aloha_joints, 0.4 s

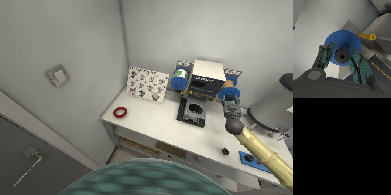R joints 164 119 1 126 -28 49 -120, 684 -528 299, 95 -31 0, 28 87 -41, 54. Torso joints 770. Base. Camera 131 5 840, 70 5 -72, 7 -100 0
[2.870, 2.085, 0.019, 2.208, -0.493, 0.857, -2.096, 0.48, 0.770, 0.000, 0.000, 0.000]

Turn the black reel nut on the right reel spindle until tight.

[2.907, 1.872, -0.143, 2.208, -0.548, 0.975, -2.446, 0.31, 0.769, 0.000, 0.000, 0.000]
